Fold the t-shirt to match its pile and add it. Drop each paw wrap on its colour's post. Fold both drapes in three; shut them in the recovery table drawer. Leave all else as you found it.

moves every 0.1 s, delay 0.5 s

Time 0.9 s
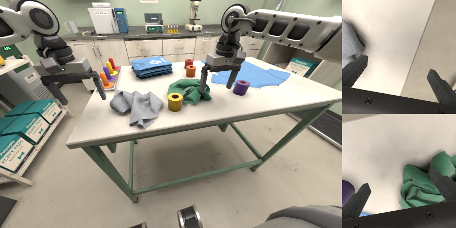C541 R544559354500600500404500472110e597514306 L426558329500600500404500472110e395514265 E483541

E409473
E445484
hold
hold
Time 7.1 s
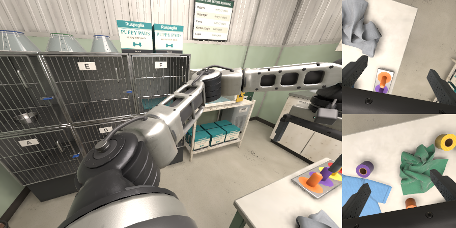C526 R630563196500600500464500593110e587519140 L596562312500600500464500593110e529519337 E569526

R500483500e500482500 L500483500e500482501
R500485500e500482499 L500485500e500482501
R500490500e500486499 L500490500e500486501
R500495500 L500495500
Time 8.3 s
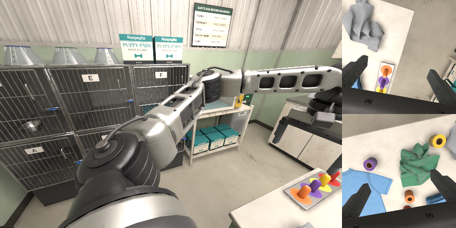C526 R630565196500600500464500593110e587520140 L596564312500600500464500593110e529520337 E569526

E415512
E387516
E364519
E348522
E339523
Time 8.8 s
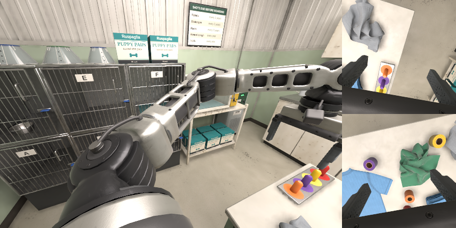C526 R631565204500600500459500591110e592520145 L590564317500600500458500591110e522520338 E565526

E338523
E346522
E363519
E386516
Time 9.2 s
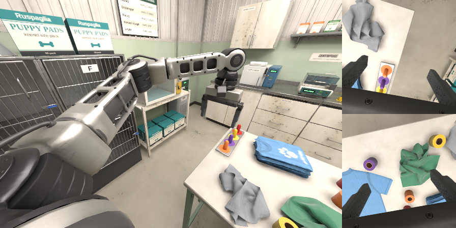C530 R627563268500600500421500561110e620518197 L538562349500600500421500561110e468518335 E537530

E415512
E448507
hold
hold
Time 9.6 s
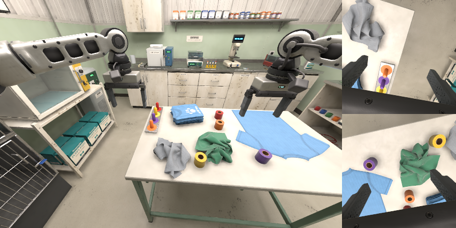C536 R573561339500600500400500496110e613516280 L452560344500600500400500496110e407516289 E498536

hold
hold
hold
hold
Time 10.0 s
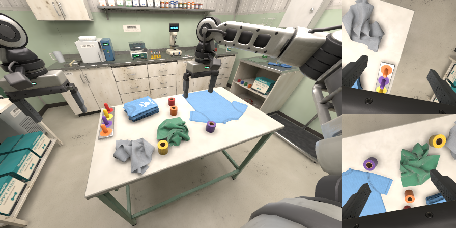C539 R530560357500600500408500462110e588515315 L415559320500600500408500461110e392515252 E477539

E500501
E500515
E500542
E500573
E500594
E500596
E500577
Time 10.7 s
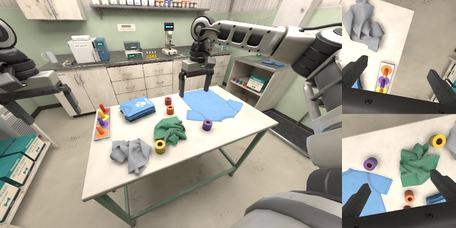C539 R527560358500600500408500460110e586515317 L413559318500600500408500460110e391515250 E476539

hold
hold
hold
hold
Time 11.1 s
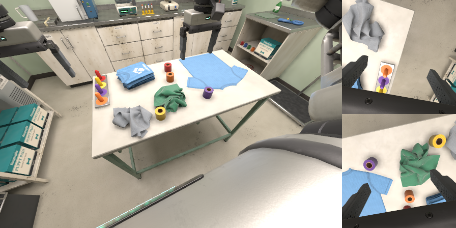C556 R528554361500600500408500460110e586509320 L414553322500600500408500460110e391509254 E476556

hold
hold
hold
B500500499
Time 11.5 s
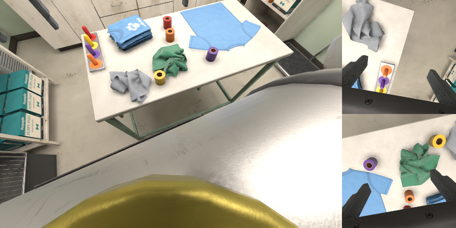C568 R528551364500600500408500461110e587506323 L414549326500600500408500460110e391505258 E476568

B500500495
B500500489
B500500482
B500500476
R501500500 B500500469
B500500463
R501500500 L501500501 B500500457
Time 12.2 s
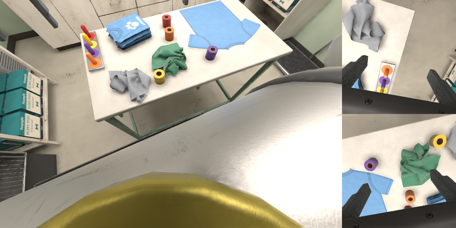C568 R528551364500600500408500461110e586505324 L414549326500600500408500460110e391505258 E476569

B500500452
B500500446
B500500441
R501500500 B500500436
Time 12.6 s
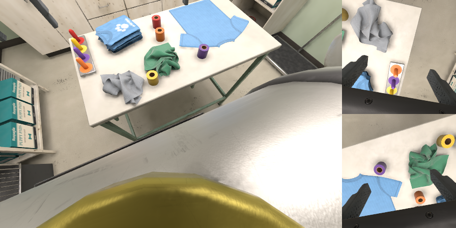C568 R528551364500600500408500461110e585505325 L414549326500600500408500460110e391505257 E476569

B500500433
L501500500 B500500429
B500500425
B500500422
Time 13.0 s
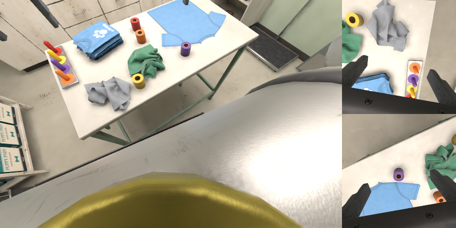C568 R529551364500600500408500461110e585506325 L414550326500600500408500460110e391505256 E476569

B500500420
B500500419
B500500417
B500500416
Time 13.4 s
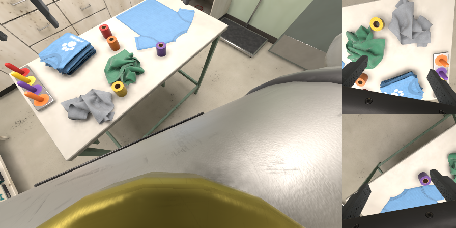C568 R529551364500600500408500461110e584506326 L414550326500600500408500460110e391505255 E476569

B500500416
B500500416
B500500417
B500500418
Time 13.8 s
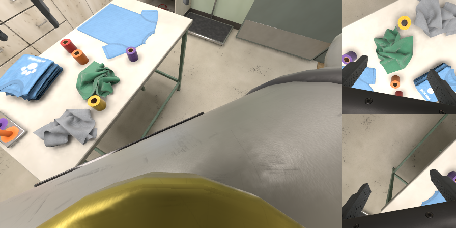C568 R529551364500600500408500461110e584506326 L414550326500600500408500460110e391505255 E476569

B500500420
B500500422
B500500425
B500500429
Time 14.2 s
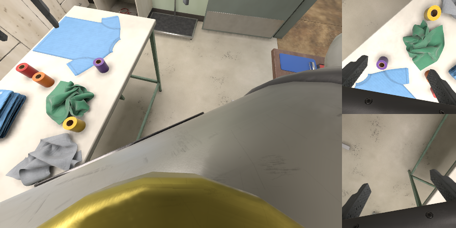C568 R529551364500600500408500461110e584506326 L414550326500600500408500460110e391505255 E476569

B500500433
B500500436
B500500440
B500500446
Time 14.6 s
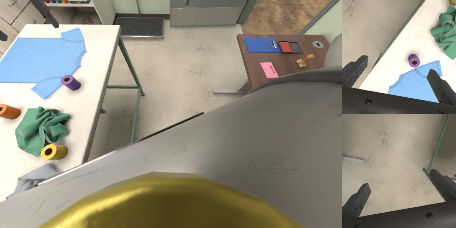C568 R529551364500600500408500461110e584506325 L414550326500600500408500460110e391505255 E476569

B500500452
L499500500 B500500457
R499500500 B500500462
B500500468
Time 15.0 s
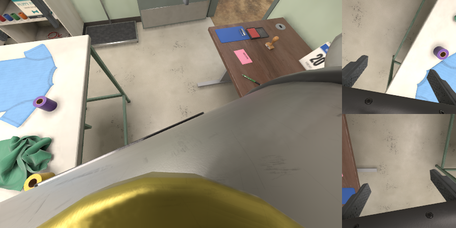C568 R529551364500600500408500461110e585506325 L414550326500600500408500460110e391505256 E476569

L499500499 B500500475
B500500482
R499500500 L499500499 B500500488
hold
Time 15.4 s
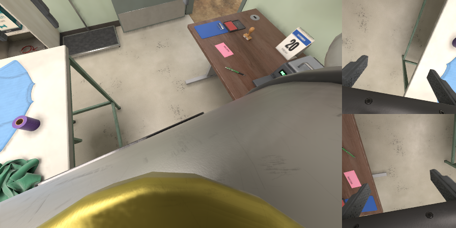C568 R529551364500600500408500461110e586506324 L414549326500600500408500460110e391505257 E476569

R499500500
hold
hold
hold
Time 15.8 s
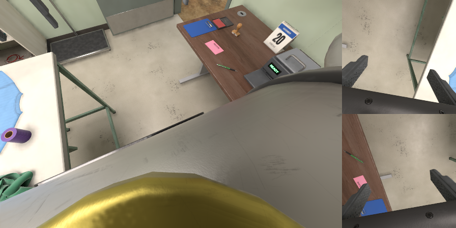C568 R528551365500600500408500461110e586506324 L414549326500600500408500460110e391505258 E476569

E499500
E492486
E478458
E462424
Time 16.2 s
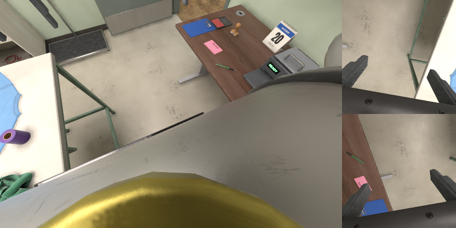C568 R528551365500600500408500461110e587505323 L414549326500600500408500460110e391505258 E476569

E448398
E443388
E448397
E462425
hold
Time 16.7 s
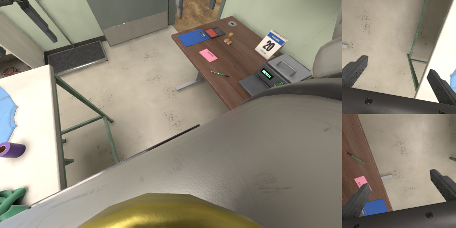C563 R521552364500600500410500456110e582507326 L409551320500600500410500456110e390507251 E473563

hold
hold
hold
hold
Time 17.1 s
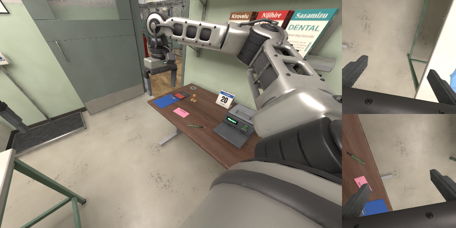C537 R490561359500600500423500436110e558516337 L392560290500600500423500436110e390515218 E460537

hold
hold
E507500
E526501
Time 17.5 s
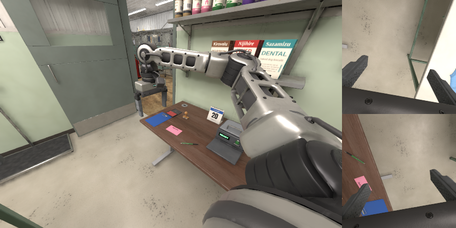C531 R484563358500600500427500432110e552518339 L389562283500600500427500432110e390518212 E457532

E555502
E588503
E617504
E638505
E651506
E653506
E645506
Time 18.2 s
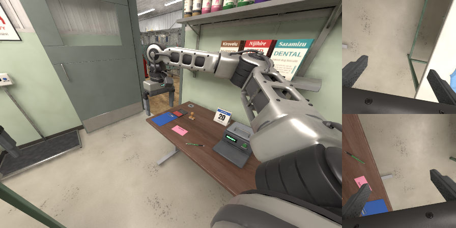C532 R496563359500600500421500439110e562518334 L394562294500600500421500439110e389518222 E462532

E627505
E601504
E567502
hold
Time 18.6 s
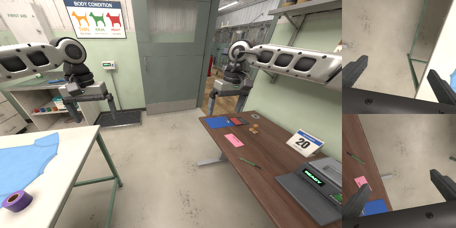C533 R566562343500600500400500490110e609517286 L445561340500600500401500490110e403517283 E494533

hold
hold
hold
hold
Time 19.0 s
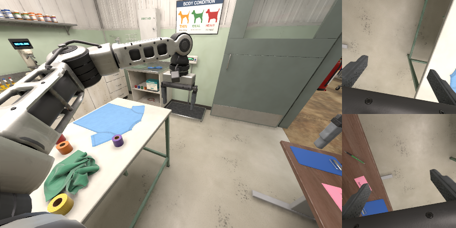C534 R618562289500600500411500546110e624517218 L516561353500600500411500546110e449517328 E527534

hold
hold
B501500500
B504500500
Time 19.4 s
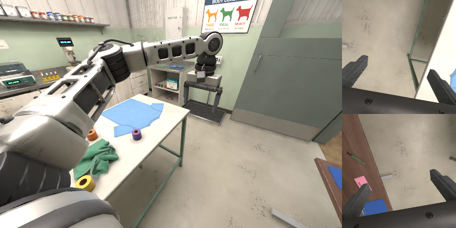C534 R625562275500600500418500557110e621517203 L531561351500600500418500557110e462517334 E534534

B509500500
B515500500
B520500500
B525500500
B529500500
B534500500
B538500500
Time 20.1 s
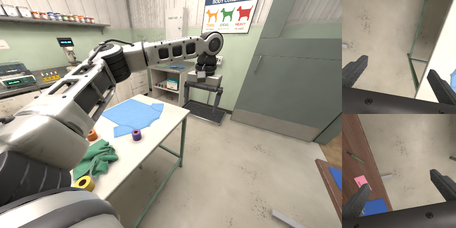C534 R625562275500600500418500557110e622517204 L532560351500600500418500557110e462517334 E534534

B542500500
B546500500
B550500500
B554500500
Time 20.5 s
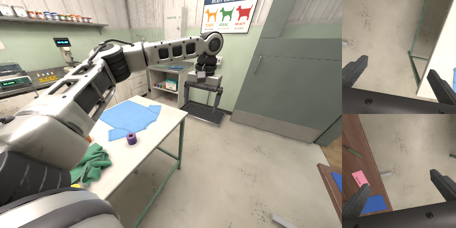C534 R625562275500600500418500557110e621517203 L532561351500600500418500557110e462517334 E534534

B557500500
B560500500
B563500500
B566500500
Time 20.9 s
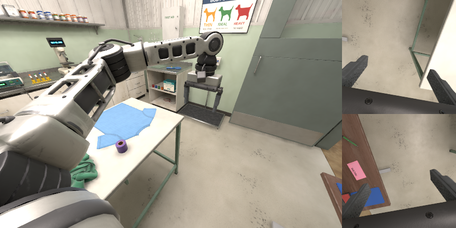C534 R625562275500600500418500557110e621517203 L532561351500600500418500557110e462517334 E534534

B568500500
B569500500
B571500500
B573500499
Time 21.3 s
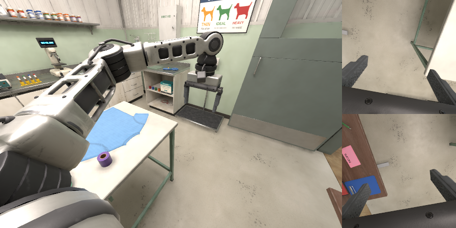C534 R625562275500600500418500557110e621517203 L532561351500600500418500557110e462517334 E534534

B574500499
B574500500
B574500500
B574500500
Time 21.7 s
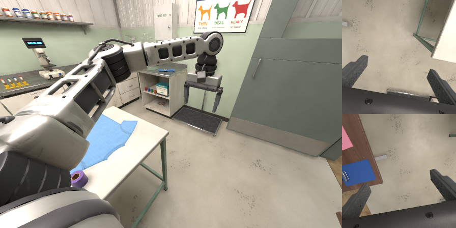C534 R625562275500600500418500557110e621517203 L531561351500600500418500557110e462517334 E534534

B574500500
B573500500
B572500500
B570500500
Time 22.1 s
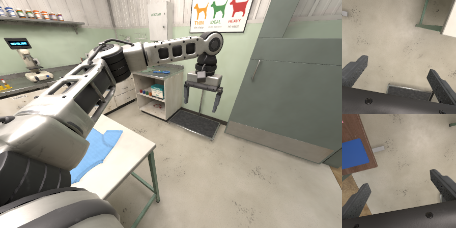C534 R625562275500600500418500557110e621517203 L531561351500600500418500557110e462516334 E534534

B569500500
B567500500
B564500500
B561500500
